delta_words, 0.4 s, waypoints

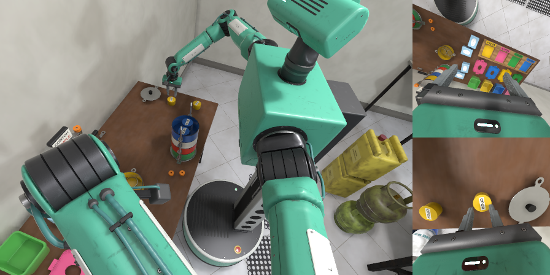R -99 900 1049, -1 100 0, -99 -1 10, 36. L -117 434 111, -1 100 -1, -6 -1 -100, 110. Base. Camera 1747, 11 78 62, 99 -13 0

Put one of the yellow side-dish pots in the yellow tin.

R left 1 down 3 away 5 tipaway 0 L near 1 tipaway 0 B500500500
